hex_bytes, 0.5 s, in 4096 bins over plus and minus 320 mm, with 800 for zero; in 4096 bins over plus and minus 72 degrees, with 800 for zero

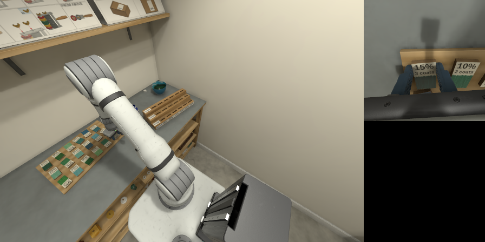R -457 709 465, -24 96 10, -40 -1 -92, 39. Base. Camera 1574, 0 76 65, 100 0 0

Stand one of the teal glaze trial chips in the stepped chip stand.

7D47E172F80C7E383FBAF800800800
